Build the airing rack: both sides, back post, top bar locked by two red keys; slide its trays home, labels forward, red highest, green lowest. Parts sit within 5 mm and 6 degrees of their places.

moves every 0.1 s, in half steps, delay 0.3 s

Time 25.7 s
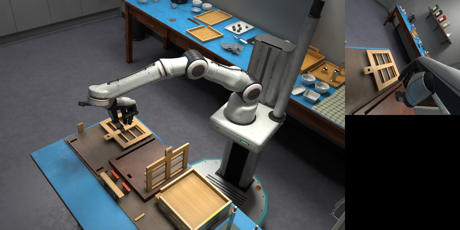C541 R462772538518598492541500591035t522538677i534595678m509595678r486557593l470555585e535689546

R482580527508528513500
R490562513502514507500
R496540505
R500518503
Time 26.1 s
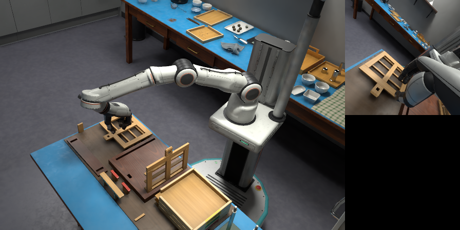C541 R453790549502600499573499569035t522538677i534595678m509595678r486557593l470555585e528705550

R503502500
hold
hold
hold
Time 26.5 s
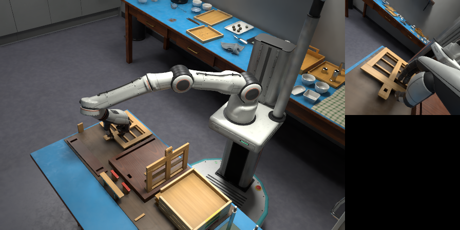C541 R452798550501600499575500566035t522538677i534595678m509595678r486557593l470555585e527708550

hold
R504498498
hold
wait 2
R504508501502500501500
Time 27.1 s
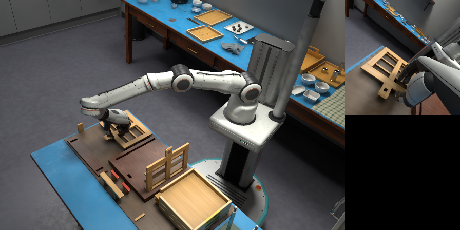C541 R452798550500600499575500566035t522538677i534595678m509595678r486557593l470555585e527708550

R504520501
R504526501
R503524500499500502500
R503518500
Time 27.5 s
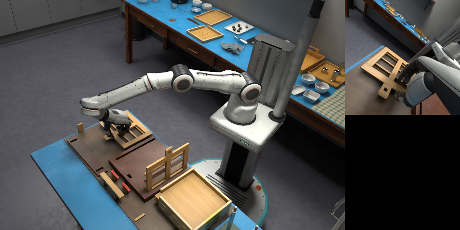C541 R452800550500600500575500566035t522538677i534595678m509595678r486557593l470555585e527709550

R502512501
hold
R503500500
hold
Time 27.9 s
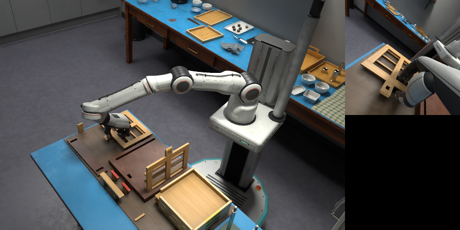C541 R452805550500600500575501566035t522538677i534595678m509595678r486557593l470555585e526711550

hold
Rt500502500i500498500m500497500
Rt500508500i500492500m500492500
Rt500511500i500489500m500489500
Rt500502499i499500500m500499499l500500499
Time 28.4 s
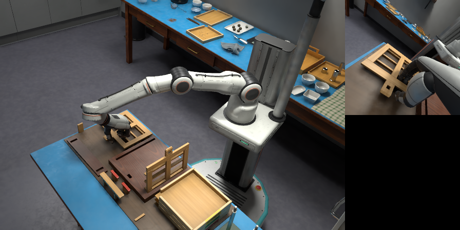C541 R452806550500600499575501566035t522538677i534595678m509595678r486557593l470555585e526711550

Rt501511496i499498498m500497497r500501498l500500497
Rt502525490i498492496m500491494r500500496l501500496
Rt503532487i498486494m499485493r500500496l501501496
Rt503529488i498486495r500500496l501501496
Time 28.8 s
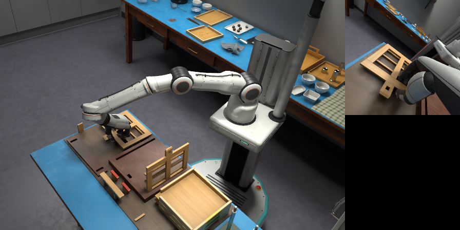C541 R452805550499600499575501566024t522544676i534590678m509589678r486557593l470555584e526711550

Rt503531488i498484495m499483493r500500496l501501496
Rt503530489r500501496
Rr500501496l500501497
Rr500501497l502497500
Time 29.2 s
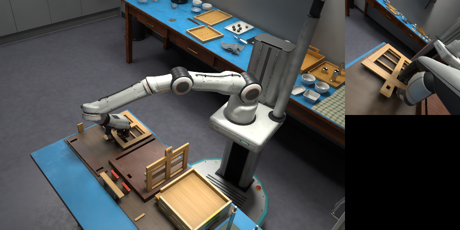C541 R452806550500600499575501566020t522548675i533589677m508589677r486557588l470556579e526711550

Rt503531488
hold
hold
hold
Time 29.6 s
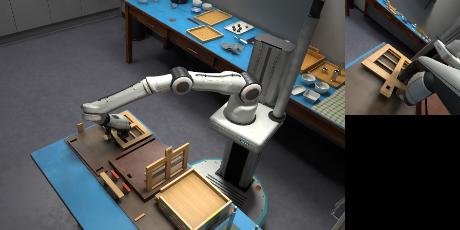C541 R452806550500600499575501566020t522548675i533589677m509588677r487558584l471554577e526711550

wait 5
R505490504496500505500
R506482505493500510500
R511468508487500518500
R513458510480500523500
R514450511475500526500
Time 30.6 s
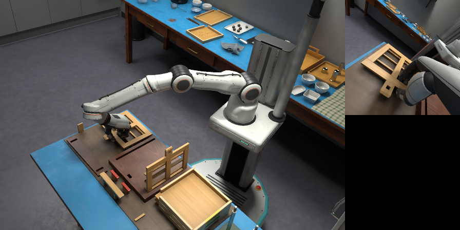C541 R452804550496600497575505566020t522547675i533589677m509588677r487558584l471554577e528704551

R516448512473500530500
R518444513472500531500
R518438513470500533500
R518434513469498534500
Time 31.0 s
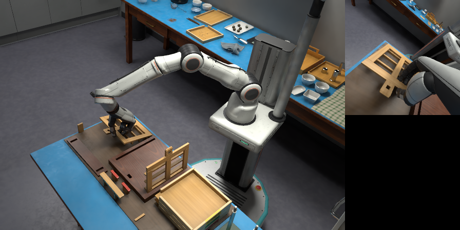C541 R454795551476595480571531563020t522548675i533589677m509588677r487558584l471554577e539678558

R519432512468490533500
R519434512467480530500
R520444507474468525500
R520454503480454517500
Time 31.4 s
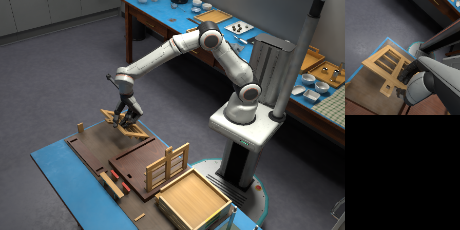C541 R456781552454578458557563553020t522548675i533589677m509588677r487558584l471554577e558657567

R524460495488446509500
R527460490496444502500
R529462484500442500500
R530462483500442500500
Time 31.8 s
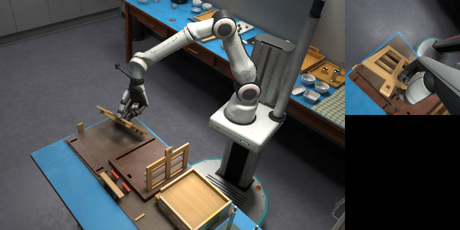C541 R461769552461563432531578555020t522548675i533589677m509588677r487558584l471554577e569651573

R533464482497442500500
R534468481492442501500
R532474481483448500500
R528480483472452497500
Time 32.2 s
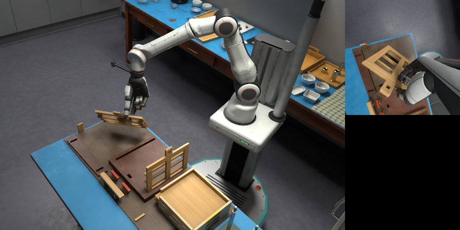C541 R469761548493562422504579562020t522548675i533590677m509588677r487558584l471554577e570650574

R525484486466454492500
R521490488463458490500
R518496489461460486500
R517500488460462480500
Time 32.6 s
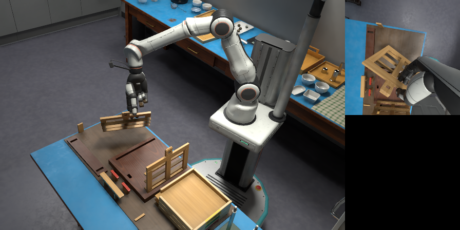C541 R477756543526547415486588545020t523548675i533590677m509588677r487558584l471554577e563654576

R514506488461464478500
R510510490464470478500
R507516490473478482500
R506518492481486488500
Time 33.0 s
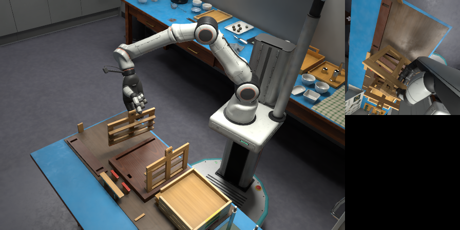C541 R482754541555517418490599514020t523548675i533590677m509588677r487558584l471554577e547667580

R505512496
R504504501497498498500
hold
hold
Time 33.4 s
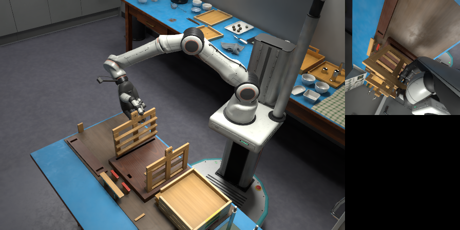C541 R483757540565500424499600500020t523548675i533590677m509588677r487558584l471554577e538679581

hold
hold
hold
hold
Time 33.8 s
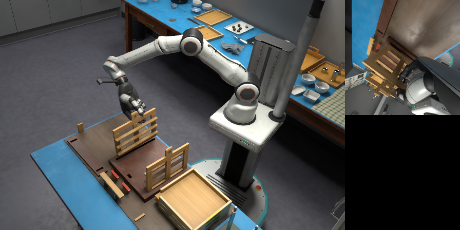C541 R483757540565500424500600499020t523548675i533590677m509588677r487558584l471554577e538679581

hold
R504500501500500503500
R506504502501500506500
R509504502501502506500
R506506502501502506500
R504508501
R503508500
R504508501
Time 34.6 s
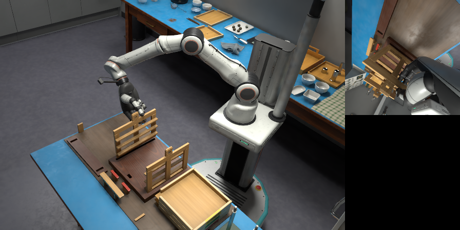C541 R484758540565502424497600500020t523548675i533590677m509588677r487558584l471554577e539677581

R504510501
R501508498
R498506496
R496504495
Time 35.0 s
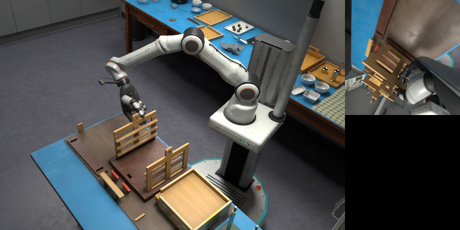C541 R484761541565503424496600500020t523548675i533590677m509588677r487558584l471554577e539678581

R500506497498500503500
R504506501
R508508503498500503500
R508508503498500503500
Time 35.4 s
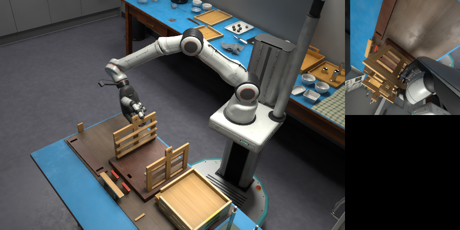C541 R484763540565503424496600500020t523548675i533590677m509588677r487558584l471554577e538679581

R505508504
R505508504499500502500
R506508502
R506508502
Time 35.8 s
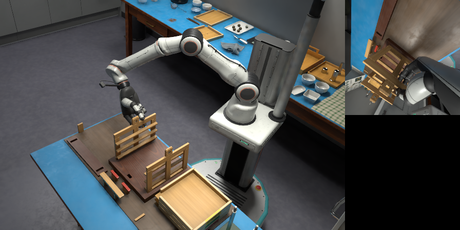C541 R484765540565503424494600498020t523548675i533590677m509588677r487558584l471554577e537679582

R504508501499500502500
R504508501
R504506501
R503502502
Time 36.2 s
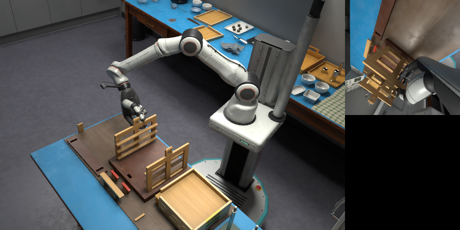C541 R485767541565503424494600498020t523548675i533589677m509588677r487558584l471554577e537680582

hold
R503500500
hold
Rt501524492i498488496m499488495l499500500
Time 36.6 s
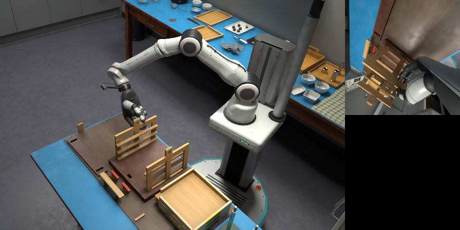C541 R485769541565502424493600497020t523548675i533589677m509588677r487558584l471554577e537680582

Rt500508498i499496499m500496499l499500500
Rt500499500i500501500m500501500l501500500
Ri500502500l501500500
R503500500t500499500i500502500m500502500
Rt500499500i500502500m500502500
Rt500498499i500502500m500503500
Ri500501500
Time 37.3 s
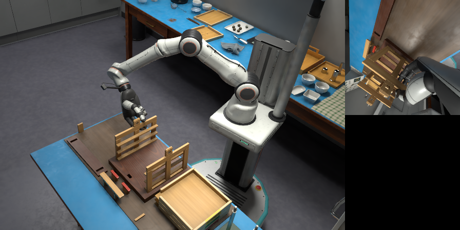C541 R485769541565502424493600497025t523544676i533591677m508589677r487558583l470554577e537681582

R500498503
R493496512i500499500
R483492522t500499501i501500500m500501500r500500502l501500502
R474480531t499497501i500501500m500502500r500499506
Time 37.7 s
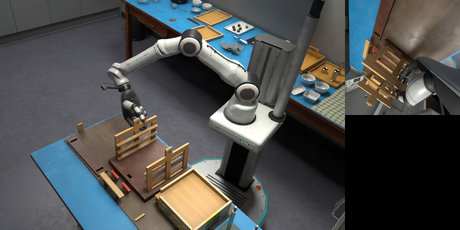C541 R485769541565503424493600498029t523542675i533593677m508592677r487558583l470554577e537681582

R472468534t499497502i500502501m500502501l501500503
R480462527t499497501r499500506l500500502
R489466514r499500503l500500502
R496480505i500501500r500500503l500500502
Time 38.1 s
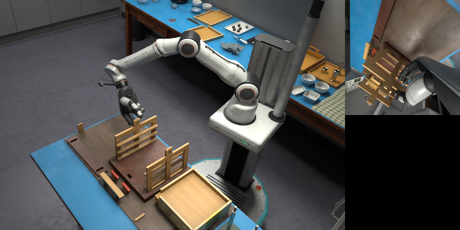C541 R480765548565503424493600498033t522540676i533594678m509594677r487557588l471554579e535684585

Rr500500503l500501502
R503498500m500501500
Rl500501501
Rl500501501
